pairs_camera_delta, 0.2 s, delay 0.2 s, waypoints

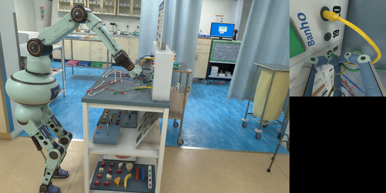R 5 -98 1492, 61 58 54, -78 29 56, 1, tips 0 -6 131, 10 2 134, -9 4 135. Base. Camera 1336, 7 -94 -33

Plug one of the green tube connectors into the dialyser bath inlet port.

position x=+3 y=+1 z=+10 rotation rx=-0.1 ry=-0.5 rz=-0.2 grip=-1 thumb thumb_x=+0 thumb_y=+4 thumb_z=-2 index index_x=-13 index_y=-3 index_z=-8 middle middle_x=+13 middle_y=-6 middle_z=-9 | base forward=+0 left=-1 turn_left=+0.0
